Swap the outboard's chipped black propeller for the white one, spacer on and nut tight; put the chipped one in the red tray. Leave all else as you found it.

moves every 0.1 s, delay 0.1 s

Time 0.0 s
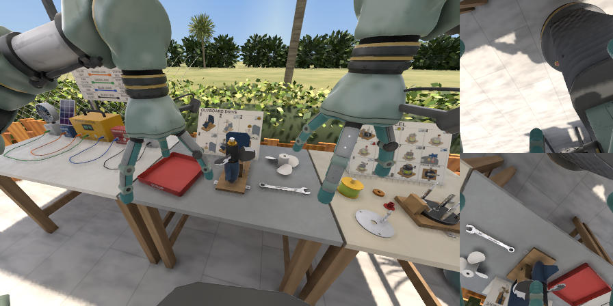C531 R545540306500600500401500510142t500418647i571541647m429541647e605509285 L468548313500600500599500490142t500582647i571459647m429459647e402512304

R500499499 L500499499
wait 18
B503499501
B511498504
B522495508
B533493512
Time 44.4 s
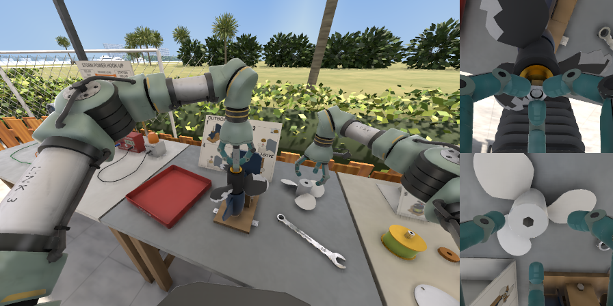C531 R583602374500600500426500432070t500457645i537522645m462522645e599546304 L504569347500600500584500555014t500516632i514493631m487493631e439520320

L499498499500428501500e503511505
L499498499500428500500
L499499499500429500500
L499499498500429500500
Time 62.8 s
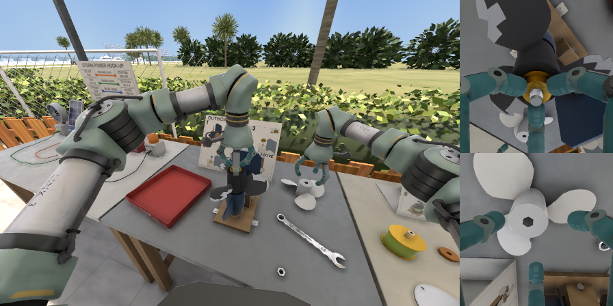C531 R583602374500600500426500432070t500457645i537522645m462522645e599546304 L504572348500600500416500554022t500519632i516491631m484491631e439529324

L499470498
L499468498
L499476498
hold
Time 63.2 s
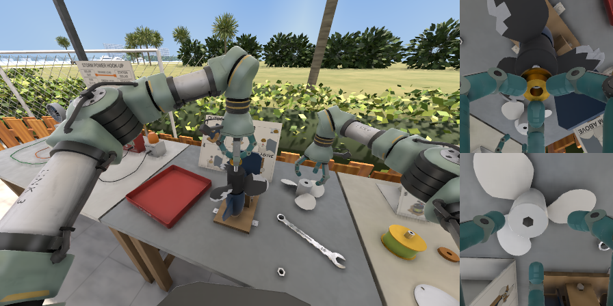C531 R583602374500600500426500432070t500457645i537522645m462522645e599546304 L504563347500600500416500554021t500519632i516491632m484491632e441523322

L499496499
hold
hold
L508494492
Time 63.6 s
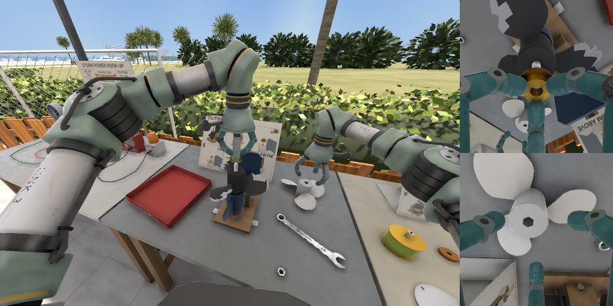C531 R583602374500600500426500432070t500457645i537522645m462522645e599546304 L504561347500600500416500554021t500519632i516491632m484491632e441521321

L518490485
L533491474
L544497468
L551505462
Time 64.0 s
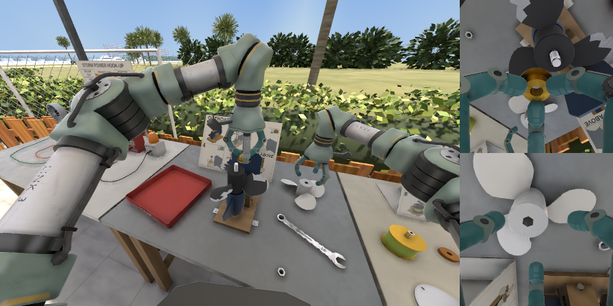C531 R583601374500600500426500432070t500457645i537522645m462522645e599546304 L512559342500600500416500554021t500519632i516491632m484491632e446519320

L553510461
L552517461
L550523463e546522500
L543535468
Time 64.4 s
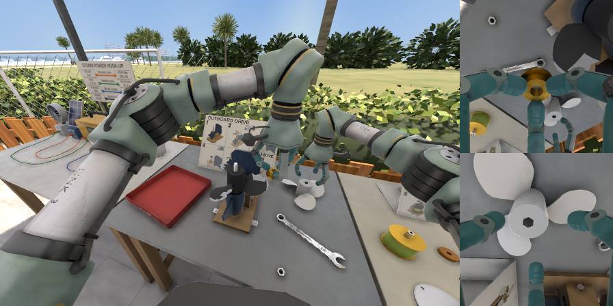C531 R583602374500600500426500432070t500457645i537522645m462522645e599546305 L530564329499600500416499554021t500519632i516491632m484491632e461521320

L534546473
L523557482
L514562488
L508566492
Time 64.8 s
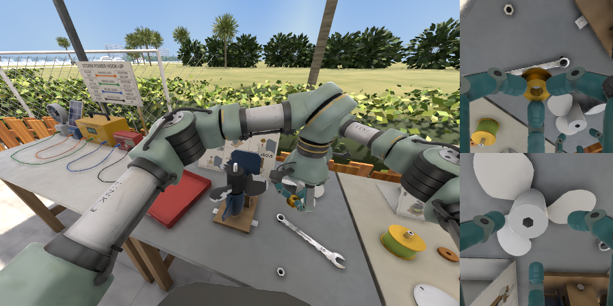C531 R582602374500600500426500432070t500457645i537522645m462522645e599546305 L542581320500600500416499554021t500519632i516491632m484491632e473533321

L505567494
L504567494
Re496501502 L505565494e505552501
L504561494
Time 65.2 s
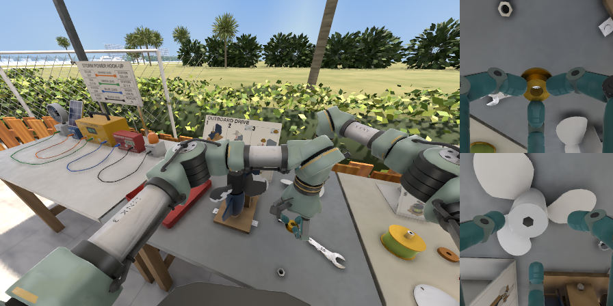C531 R582602374500600500426500432070t500457645i537522645m462522645e599546305 L545605318500600500416500554021t500519632i516491632m484491632e475551324

L504555495
L502544497
L500534498
L499524499
